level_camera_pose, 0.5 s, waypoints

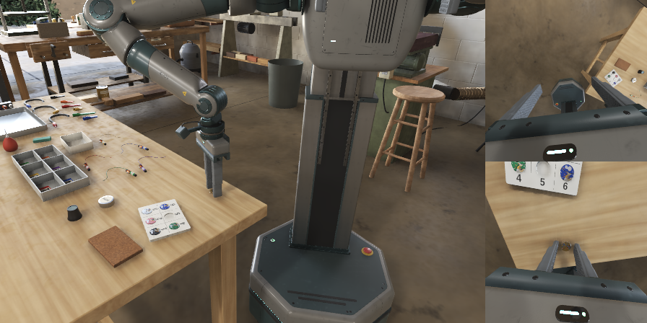R -79 516 813, 0 100 0, -45 0 89, 40. L 161 14 419, 0 100 0, -99 0 17, 128. Camera 528, 0 47 88, 100 -1 0
R480629453500600500455500589040 L540503355500600500401500517128

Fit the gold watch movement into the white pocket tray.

R480628453500600500455500589040
